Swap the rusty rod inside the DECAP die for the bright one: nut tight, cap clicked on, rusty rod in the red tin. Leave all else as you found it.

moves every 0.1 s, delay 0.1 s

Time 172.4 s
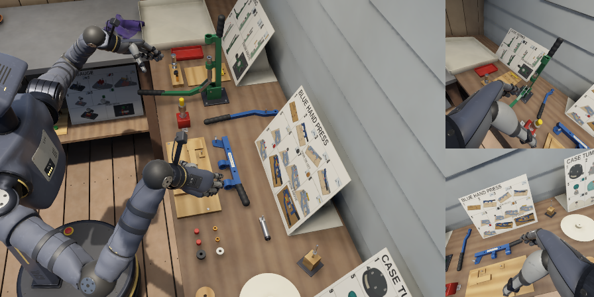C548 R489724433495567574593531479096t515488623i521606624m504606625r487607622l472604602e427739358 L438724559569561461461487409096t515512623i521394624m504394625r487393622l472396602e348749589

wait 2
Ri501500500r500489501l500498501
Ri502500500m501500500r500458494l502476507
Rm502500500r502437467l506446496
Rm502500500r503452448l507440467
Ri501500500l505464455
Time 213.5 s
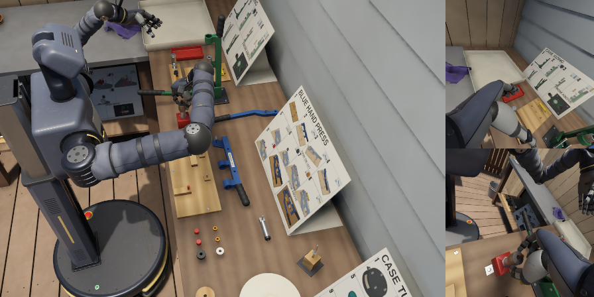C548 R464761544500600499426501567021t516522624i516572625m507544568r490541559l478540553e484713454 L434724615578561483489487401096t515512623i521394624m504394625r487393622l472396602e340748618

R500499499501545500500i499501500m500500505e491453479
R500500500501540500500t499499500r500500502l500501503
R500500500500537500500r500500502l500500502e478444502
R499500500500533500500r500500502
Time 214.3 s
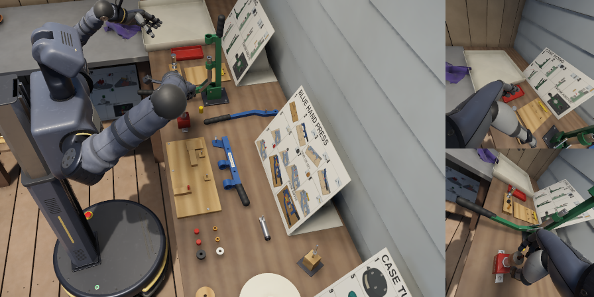C548 R464761543500600499528501596023t515521624i515573625m507543574r490540566l479539559e469674450 L434724615578561483489487401096t515512623i521394624m504394625r487393622l472396602e340748617

R501500500501539500500e503508516
R501499501501544500500
R499499501500549500500e486498537
R498500501499552500500e497516538
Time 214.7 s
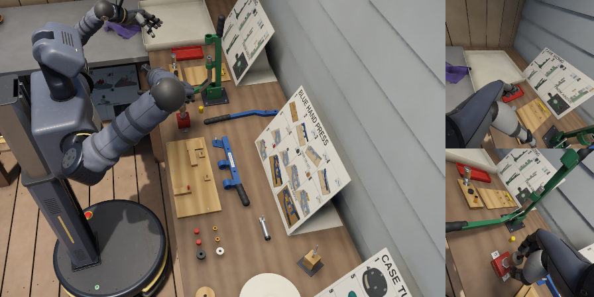C548 R464761543500600501578500562023t515521624i515573625m507543574r490540566l479539560e467674458 L435724615577561483489487401096t515512623i521394624m504394625r487393622l472396602e340748617

R499501501499552500500t500502500i500496500e509536537
R501501500500552500500t500504500i500495500e513549536
R501501499500550500500i500494500e511554534
R499501498499533501500t500504501i500495500e506538522
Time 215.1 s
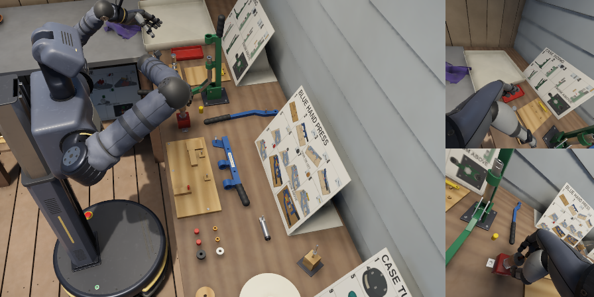C548 R464761544500600501600500499019t515523624i515570626m507543574r490540566l479539560e468686473 L434724615577561483489487401096t515512623i521394624m504394625r487393622l472396602e340748617

R498501499498513501500t500500501
Rt501504499i501495499
Rt501510497i502488497m500500497r500500497l500500497
R499500499500497500500t501511497i502487496
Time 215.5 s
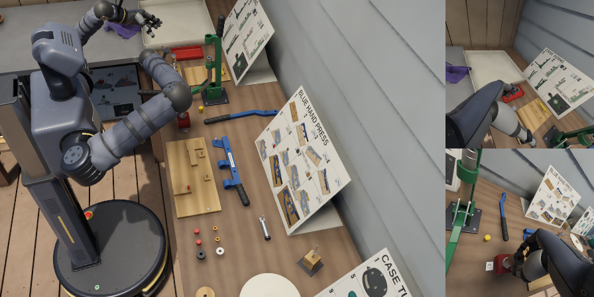C548 R464761544500600500595500470014t515526624i515567626m507543574r490540566l479539560e470696479 L434724615577561483489487401096t515512623i521394624m504394625r487393622l472396602e340748617

R499500500500480500500t500512497i501486496m500500497r500500497e512510486
R499500500500460501500t500513497i501485496m500500497r500500497l501501498e522515470
R500500499500450501500t500514496i502483495m500500497l501501498e524514460
R500500499501448500500t501515496i503482495m500500497r500500497l501501498
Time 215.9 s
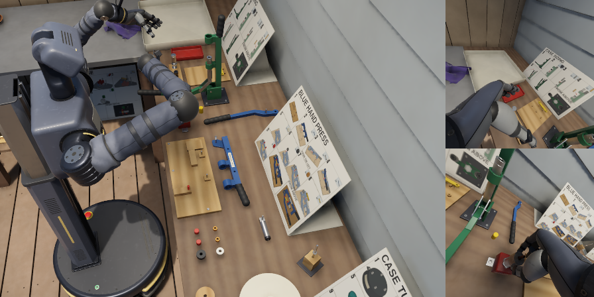C548 R464761544500600499600501509013t516527624i515566625m507543569r490540562l479540556e474699473 L434724616578561483489487401096t515512623i521394624m504394625r487393622l472396602e340748617

R499500499501448500500t500516496m500500497r500501497l500500498
R499500499500448500500m500500497l500500498
R500500499500449501500m500500497r500501497l500500498
R500500499500450501500t499514496i503484495m500501498l500501498
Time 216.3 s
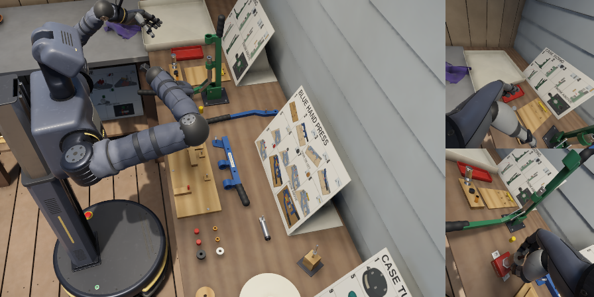C548 R464761544500600499565500576013t516527624i515566626m507543565r490541558l479540553e482704454 L434724615578561483489487401096t515512623i521394624m504394625r487393622l472396602e340748617

R500500499501452501500t499513496m500501498r500501498
R500500500501456501500t499512497i502485496l500501499
R501500500501458501500t499513497m500501499r499501499
R501500500501458501500t499515496i502483495r499501499
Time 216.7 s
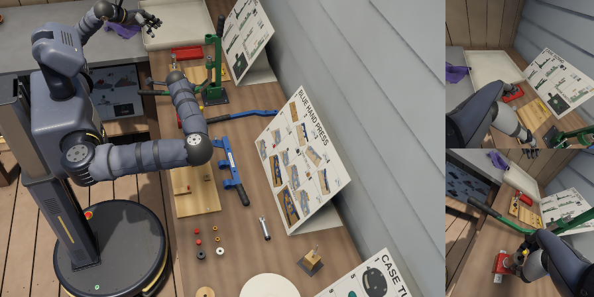C548 R464761544500600499502501600014t516526624i515565626m507544563r490542556l478542551e486712443 L434724615578561483489487401096t515512623i521394624m504394625r487393622l472396602e340748617

R501501500500458501500t500514496i503484495e501518508
R501501500500456500500t499513497i502486496r500501500
R501500500500452500500t499511497i502487496
R501501500500450501500e495514538
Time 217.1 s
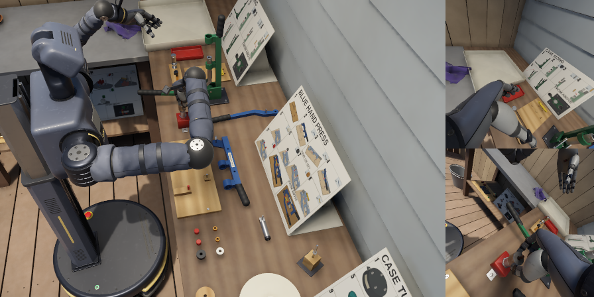C548 R464761543501600500441501581014t516526624i515565625m507545563r490543556l478542551e486720446 L434724615578561483489487401096t515512623i521394624m504394625r487393622l472396602e340748617

R501501500499449501500t498512497i502486496
R501500501499448500500t498514496i502485495
R501501501499447500500t498515496i503483495e483491550 Le500500500
R500501501499447501500e478472548
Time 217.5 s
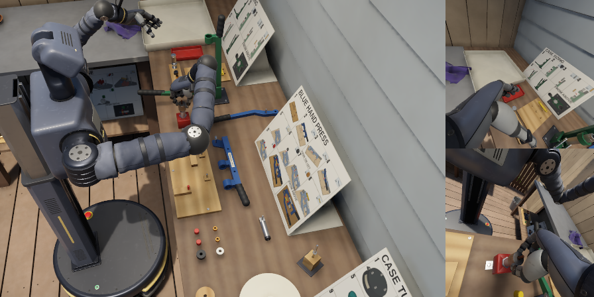C548 R464761543500600500401500517014t516526624i515565625m507545563r490543556l478542551e482725464 L434724615577561483489487401096t515512623i521394624m504394625r487393622l472396602e340748617

R501500501499448500500t499514496i503484495e475472546
R501500501499464500500t499506498i501493498
R500500501t500499500i499500500
R500500500500513500500t499498500i499501500
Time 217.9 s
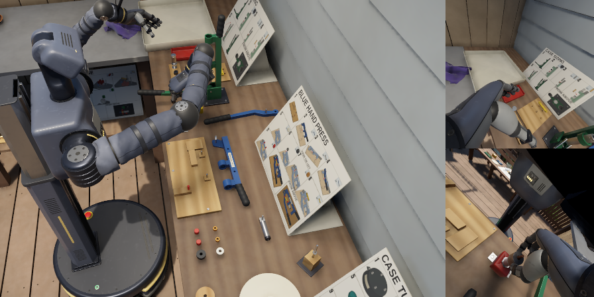C548 R464761543500600500410500457014t517526624i515566625m507545563r490543556l478542551e474716481 L434724616578561483489487401096t515512623i521394624m504394625r487393622l472396602e340748618

R501500500500537499500t500497500i500503500e517499468
R501500500500549500500t500496500i500503500
R500499499500552500500t500497500i500503500
R500499499500553501500t500499500i500503500m500500501r500500501l500500501e517495449
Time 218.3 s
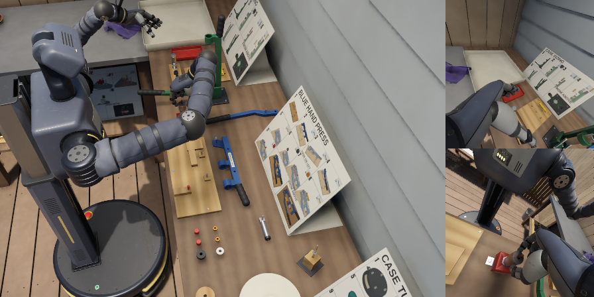C548 R464761544501600500400501509020t516522624i515570626m507545563r490543556l478542551e479716471 L434724615578561483489487401096t515512623i521394624m504394625r487393622l472396602e340748618

R500499499501553501500t499500500m500499505r500497503l501498503
R500499500501552500500m500499506r500498506l500499503e506477455
R499499500500551500500t499499501i500501500m499500506r500500504l501498505
R499499500501547500500m499500506r500500503l500500503e493456475
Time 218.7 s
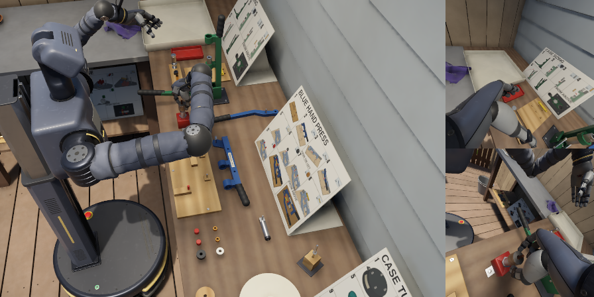C548 R464761544501600499436501577022t516522624i515572626m507544568r490541561l478540554e485711451 L434724615577561483489487401096t515512623i521394624m504394625r487393622l472396602e340749617

R499499500501541500500m500500502r500500502l500500503e487449486
R500499499501538500500m500500502r500500502l500500502
R500500499501535500500m500500502r500500502e474444507
R500500500501532501500r500500502
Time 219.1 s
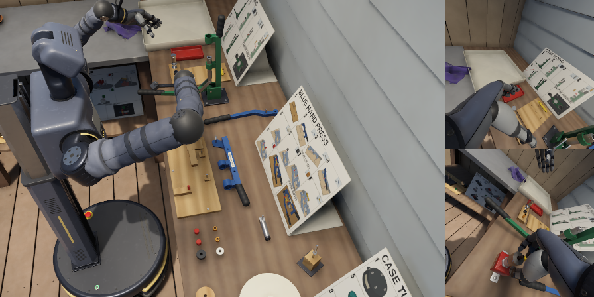C548 R464761544501600499485501599023t515521625i515573626m506544571r490541563l478540558e479691444 L434724615578561483489487401096t515512623i521394624m504394625r487393622l472396602e340748617

R500499500500530501500m500500502l501500501
R499500500499531500500r500500501e479475517
R500500500500534500500r500499501l500499501e495498512
R501500500501538500500e504510513
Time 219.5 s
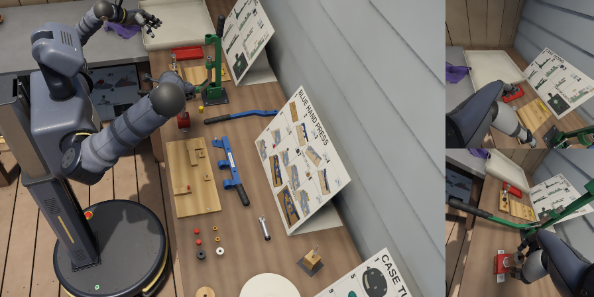C548 R463761543500600499537501593023t515521625i515573626m506544574r490541565l479540559e468673451 L434724615578561483489487401096t515512623i521394624m504394625r487393622l472396602e340748617

R501499500500543500500
R500499501500548500500
R499500502500551499500l501500500e493509539
R498500501499552499500t500503500i500498500e508532537
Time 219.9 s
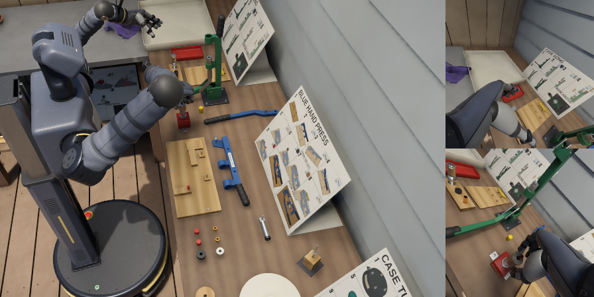C548 R464760544500600501586500551023t515521625i515573626m506544574r490540566l478539560e465673460 L434724615577561483489487401096t515512623i521394624m504394625r487393622l472396602e340748617

R500501500499552501500t500507500i500494500e514547536
R501501499500552501500e512555536
R499501499499539500500t500505500i500494500e507544526
R498501499499518500500t501506498i501496499l500500499
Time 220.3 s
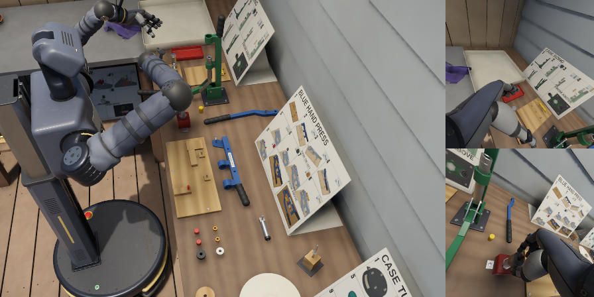C548 R464760544500600501598500478016t515525625i515568626m506544574r490540566l479539560e469691476 L434724615577561483489487401096t515512623i521394624m504394625r487393622l472396602e340748617

Rt501511497i501491497m500500497r500501498l500500498
Rt501514496i502486496r500500497l501500497
Rt501515496i502484496m500500497r500500497
R500500499499487501500i502485496m500500497r500500497l501501497e508506491
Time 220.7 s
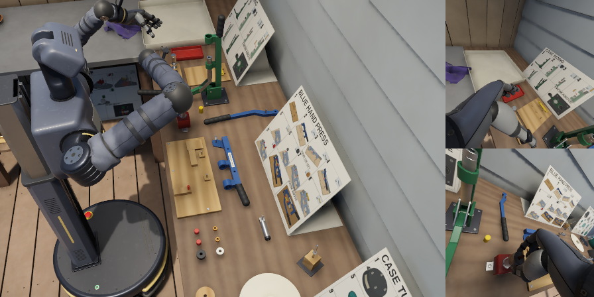C548 R464761544501600501595500470013t515528624i516567625m506544572r490540564l479539557e470696479 L434724615577561483489487401096t515512623i521394624m504394625r487393622l472396602e340748617

R500500499499466501500t501517495i502484495m500500497r500500497e518510475
R500500499500452501500m500500497r500500497l500500498
R500500498501448500500m500500497r500500497l500500498
R500500499501448500500
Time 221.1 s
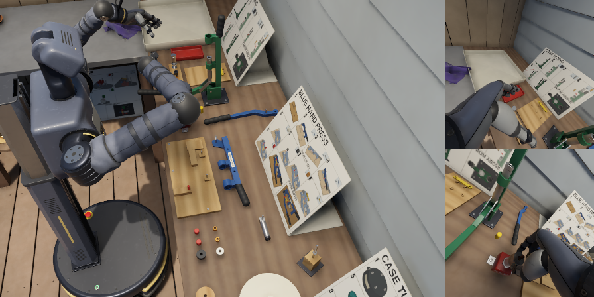C548 R464761544500600500598500522012t516528624i516566625m506544568r490540560l479539554e476699470 L434724615578561483489487401096t515512623i521394624m504394625r487393622l472396602e340748617

R500500499500448500500m500500497r500501497l500501498e516510453
R500500499500449500500
R501500499500451501500t499517495m500500497e510514461
R501500499501453501500m500501498r499501499l500501499
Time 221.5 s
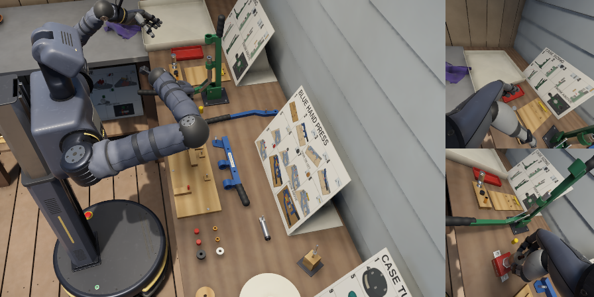C548 R463761544500600499555501584012t516528624i516566625m507544564r490541557l479540552e483703451 L434724615578561483489487401096t515512623i521394624m504394625r487393622l472396602e340748617

R501500500501457501500
R501500500501459501500
R502500500500459501500t499516495r500502499
R502501500500459501500e502518506
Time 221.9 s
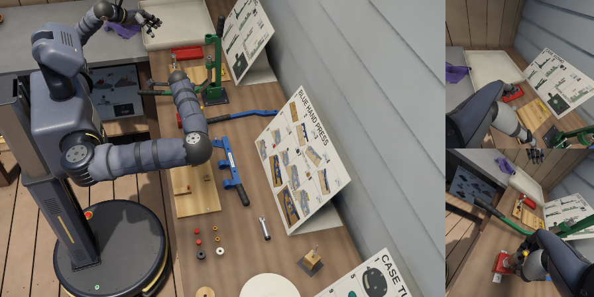C548 R463761543500600499493501600013t516528624i516566625m507545563r490542556l478541551e485710442 L434724615578561483489487401096t515512623i521394624m504394625r487393622l472396602e340748617

R501501501500457501500
R501500501500454500500
R502501501500451501500
R501501501500449501500e493513541 Le499500500
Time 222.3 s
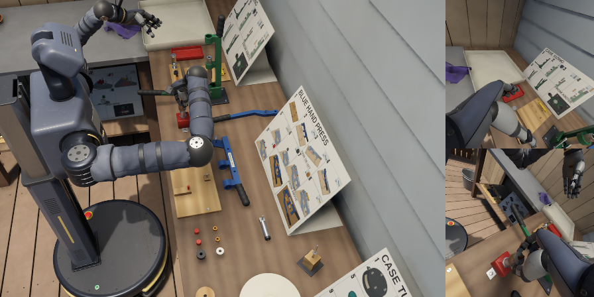C548 R464761543501600500434501575013t516528624i516566625m507545563r490543556l478541551e486720448 L434724615578561483489487401096t515512623i521394624m504394625r487393622l472396602e340748617

R501500502500448501500
R501500502499448501500e485500551
R500501502499447501500e480483551
R500501502499447500500e476471548
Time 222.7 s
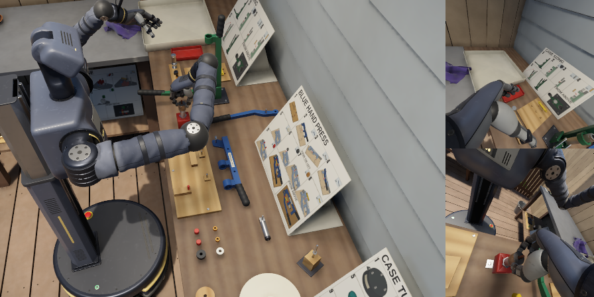C548 R464761543500600500400500507013t516528624i516566625m507545563r490543556l478541551e481723466 L434724615578561483489487401096t515512623i521394624m504394625r487393622l472396602e340748617

R499500502500455500500t499511497i501489497
R499499502500475500500t500502500i500497500
R499500501499499500500t500499500i500501500e498498503
R500500501499525500500t499498500i500502500e510498482
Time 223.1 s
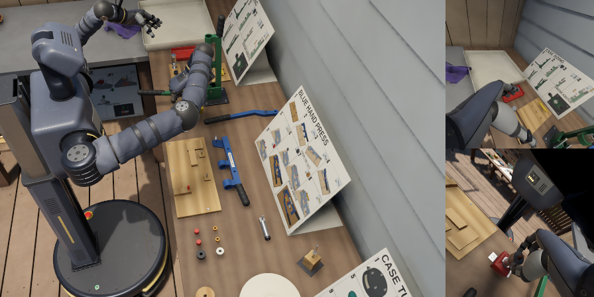C548 R464760543500600500409500458014t518527624i515567625m507545563r490543556l478541551e474716481 L434724615578561483489487401096t515512623i521394624m504394625r487393622l472396602e340748617

R500500501500544500500t499497500i500503500
R500500500500551500500t499497500i500503500e521499453
R500499499500553501500t499496500m500499502r500499501l500499501
R500498499501553501500m500499506r500499502l500499504e514488449
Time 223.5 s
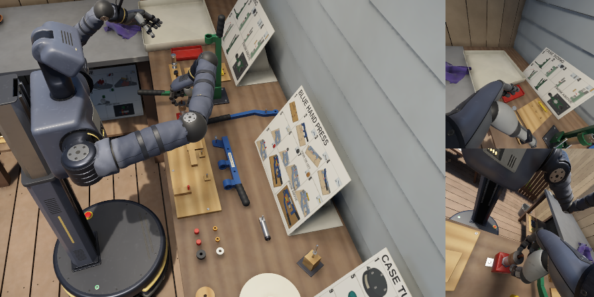C548 R464761544501600499402501519020t517523624i516571625m507545563r490543556l478541551e480716468 L434724615577561483489487401096t515512623i521394624m504394625r487393622l472396602e339748617

R499499500501552500500t499498500i500501500m500498507r500498506l500499503
R499499500501552500500m500499507r500499504l501499505e502471460
R499499500501551501500m500500505r500499506l501499504
R499498499501546501500r500499505l501499504
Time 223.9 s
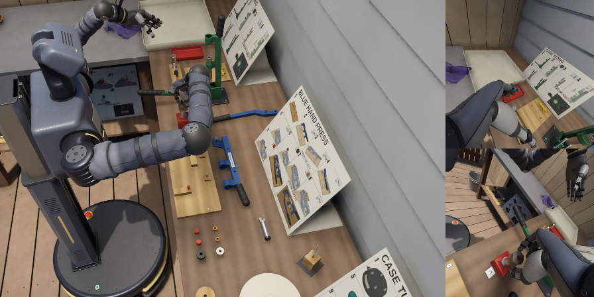C548 R464761544501600499436501577021t516521624i516572625m507543570r490541561l478540555e484708449 L434724615577561483489487401096t515512623i521394624m504394625r487393622l472396602e340748617

R499499500501541500500m500501502r500499503l500500502e482445494
R500499500501537500500r500500502l500500501e471435508
R499499500500533500500
R499500500500530500500
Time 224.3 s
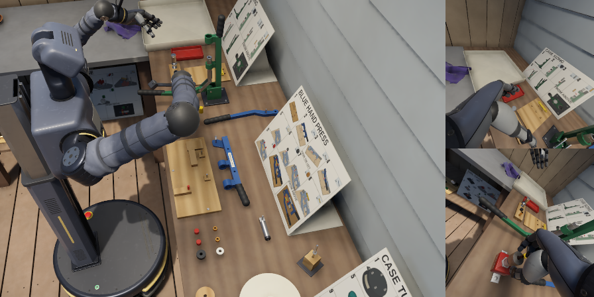C548 R464760543500600500500500600022t516521624i516572625m507544574r490540566l478539559e477685445 L434724615577561483489487401096t515512623i521394624m504394625r487393622l472396602e340748617

R500500500500529500500
R501500500500530500500e473475520
R500499500500532500500e494497511
R501500500501533500500e506509509
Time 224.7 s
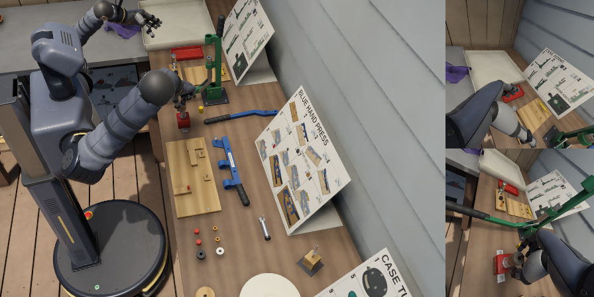C548 R464761543500600499542500591022t516521624i516572625m507544574r490540566l478539559e461667455 L434724616578561483489487401096t515512623i521394624m504394625r487393622l472396602e340748617

R501500500500539500500e508514516
R500500501500546500500e499511528
R499500501500551500500e500517534
R499500501500552500500t499502500i499499500e509532535
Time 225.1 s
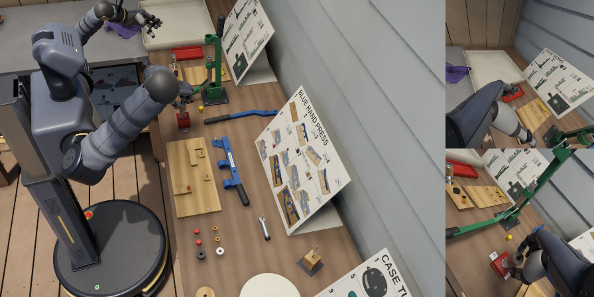C548 R464760544500600500587500549022t516521624i516572625m507544574r490540566l478539559e463671462 L434724615577561483489487401096t515512623i521394624m504394625r487393622l472396602e340748617

R499500500500552500500t499505500i499495500e515546535
R500501499499551500500e514553534
R500501499499537501500t500504500i500495500e509541524
R499501500499516501500t501501500i501498500
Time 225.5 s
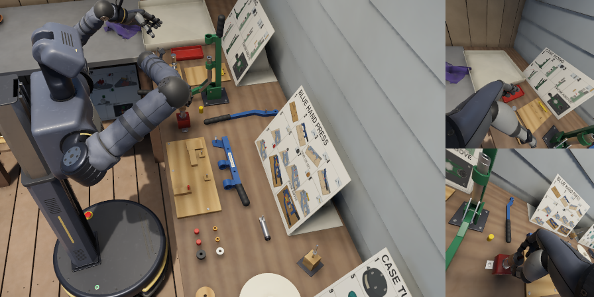C548 R464760544500600501597500477016t515525624i515568625m507544574r490540566l478539559e468688476 L434724615577561483489487401096t515512623i521394624m504394625r487393622l472396602e340748617

Rt501507498i501493498m500500499r500500499l500500499
Rt501513497i502487496m500500497r500500497l501500497
Rt501515496i502484495
Rm500500497r500500497l501501497
